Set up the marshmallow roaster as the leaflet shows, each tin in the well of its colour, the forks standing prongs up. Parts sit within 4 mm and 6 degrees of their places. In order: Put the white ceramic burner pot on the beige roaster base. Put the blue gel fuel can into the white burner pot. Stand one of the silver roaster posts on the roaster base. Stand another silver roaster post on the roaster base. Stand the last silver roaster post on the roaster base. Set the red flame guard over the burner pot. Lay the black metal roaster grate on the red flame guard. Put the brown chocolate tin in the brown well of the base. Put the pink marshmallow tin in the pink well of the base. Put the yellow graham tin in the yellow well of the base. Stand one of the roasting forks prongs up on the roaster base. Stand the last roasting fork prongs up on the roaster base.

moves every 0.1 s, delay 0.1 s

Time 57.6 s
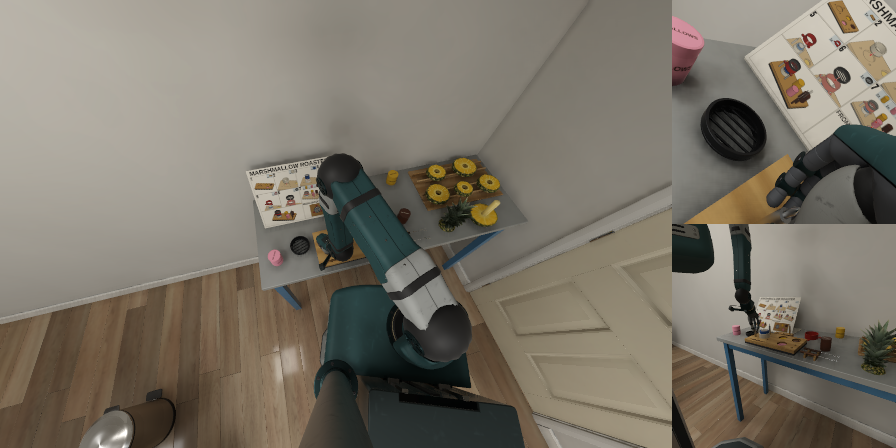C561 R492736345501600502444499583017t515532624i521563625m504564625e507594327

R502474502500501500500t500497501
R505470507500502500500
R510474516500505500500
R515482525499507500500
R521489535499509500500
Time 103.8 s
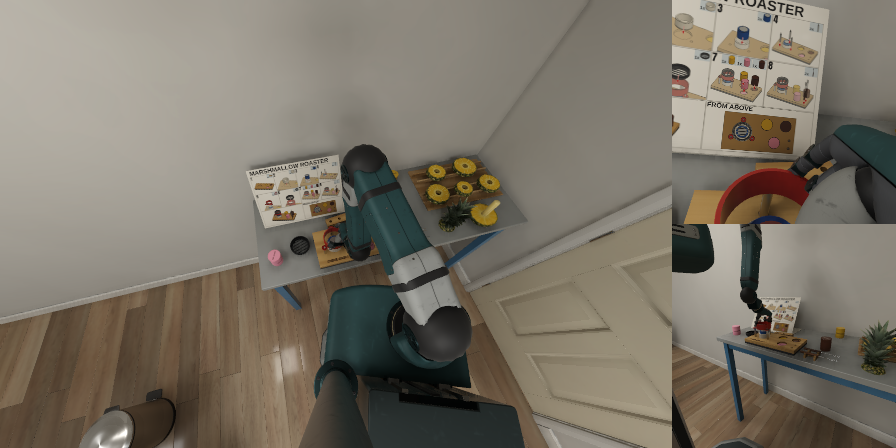C561 R502727356452587510518499598062t516494624i515598625m506545563e520596334

R501501501t501498500i500502500
Rt500496500i499504500
Rt500494499i500508499m500499503
Rt499495499i500507498m500500506
Rm500498507
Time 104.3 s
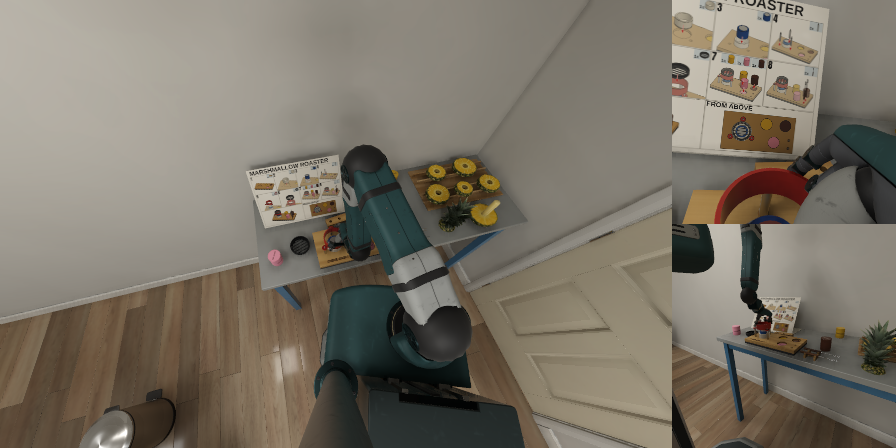C561 R502727356452587510518499598072t516488623i515606624m506544566e520596335

Rt499500500i500501500m500500506
R502494499i500499500m500500505
R504485498500501500500
R500481499500500500500m500500502
R493482500500498499500m500500501
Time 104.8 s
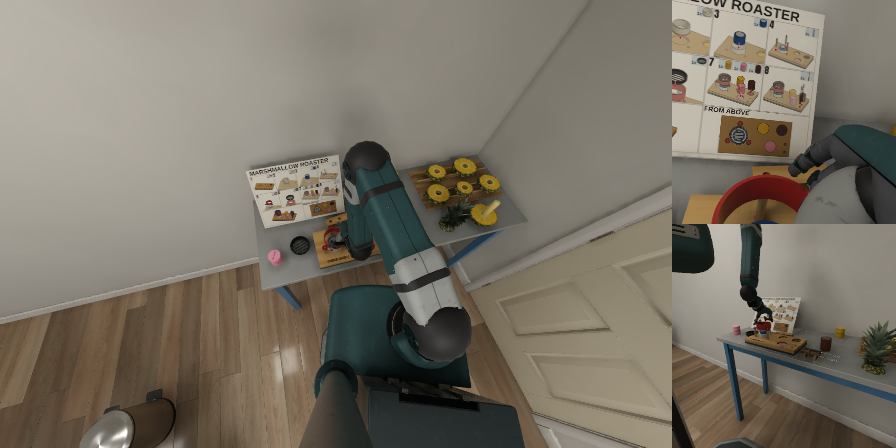C561 R503722356452587510519499598072t515488623i515606623m506544573e521591333

R480490502500494499500m500500501
R467500504499491498500
R458511506499489497500
R455519506499488497500
R457526504500489497500
